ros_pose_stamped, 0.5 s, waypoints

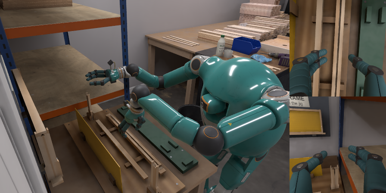R 647 -353 224, 100 7 -6, 7 -100 6, 53, tips 0 -36 145, 12 35 147, -12 35 147. L 529 -79 68, 10 -29 -95, -97 -24 -3, 53, tips 0 36 145, 12 -35 146, -12 -35 146. Base. Camera 753 637 676, -33 -80 -50, -93 38 0
right_pose: {position: {x: 0.6468, y: -0.3528, z: 0.2241}, orientation: {x: -0.726, y: -0.047, z: -0.686, w: 0.003}}
right_gripper: {position: 0.0533}
right_thumb: {thumb_x: 0.0000, thumb_y: -0.0358, thumb_z: 0.1453}
right_index: {index_x: 0.0115, index_y: 0.0346, index_z: 0.1467}
right_middle: {middle_x: -0.0115, middle_y: 0.0346, middle_z: 0.1465}
left_pose: {position: {x: 0.5290, y: -0.0791, z: 0.0676}, orientation: {x: 0.775, y: -0.613, z: 0.133, w: 0.084}}
left_gripper: {position: 0.0535}
left_thumb: {thumb_x: 0.0000, thumb_y: 0.0357, thumb_z: 0.1452}
left_index: {index_x: 0.0115, index_y: -0.0349, index_z: 0.1465}
left_middle: {middle_x: -0.0115, middle_y: -0.0349, middle_z: 0.1465}
base: {forward: 0.0000, left: 0.0000, turn_left: 0.000}

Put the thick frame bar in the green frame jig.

right_pose: {position: {x: 0.6286, y: -0.3477, z: 0.1301}, orientation: {x: -0.761, y: -0.077, z: -0.642, w: 0.057}}
right_thumb: {thumb_x: 0.0000, thumb_y: -0.0364, thumb_z: 0.1459}
right_index: {index_x: 0.0115, index_y: 0.0338, index_z: 0.1469}
right_middle: {middle_x: -0.0115, middle_y: 0.0343, middle_z: 0.1464}
left_pose: {position: {x: 0.5288, y: -0.0792, z: 0.0676}, orientation: {x: 0.775, y: -0.613, z: 0.132, w: 0.084}}
left_gripper: {position: 0.0544}
left_thumb: {thumb_x: 0.0000, thumb_y: 0.0360, thumb_z: 0.1456}
left_index: {index_x: 0.0115, index_y: -0.0352, index_z: 0.1465}
left_middle: {middle_x: -0.0115, middle_y: -0.0352, middle_z: 0.1465}
base: {forward: 0.0000, left: -0.0002, turn_left: 0.000}
